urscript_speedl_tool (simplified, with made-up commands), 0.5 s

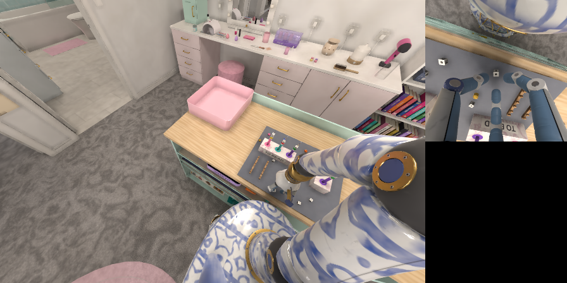R 297 654 187, 1 100 1, -70 0 72, 29, tips 0 -22 147, 20 11 147, -19 11 147. Base. Camera 715, 0 83 56, 100 0 0

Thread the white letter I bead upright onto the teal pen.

speedl(in_tool([0.001, -0.001, 0.020, 0.00, 0.00, 0.00]), a=5)
rq_move(204)
set_thumb([0.000, 0.000, 0.000])
set_index([0.000, 0.000, 0.000])
set_middle([0.000, 0.000, 0.000])
set_base([0.000, 0.000, 0.000])
